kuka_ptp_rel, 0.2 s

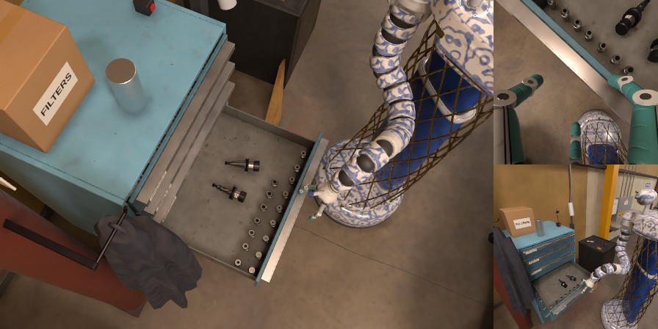R joints -33 8 -29 25 -72 -31 142, 604 253 202, 45 1 -89, -47 -85 -25, 110, tips 0 -63 147, 54 31 147, -55 32 147. Torso joints 836. Camera 1083 645 2008, -15 -33 -93, -93 35 2

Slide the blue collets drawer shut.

PTP_REL {A1 0.74, A2 0.12, A3 1.17, A4 -2.50, A5 0.99, A6 1.28, A7 7.35}
GRIP(110.7)
